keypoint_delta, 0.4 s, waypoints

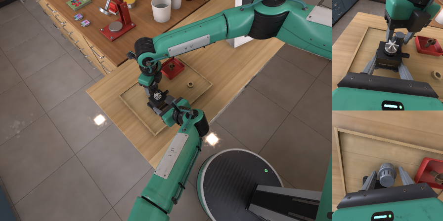R -76 584 368, 0 100 0, 43 0 90, 65. L -32 575 276, -54 58 60, 74 -1 67, 62. Base. Camera 615, -3 92 39, 100 3 0

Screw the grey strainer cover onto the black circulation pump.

R500499499513501530486501474 L500500500490500491509500508 B500500500
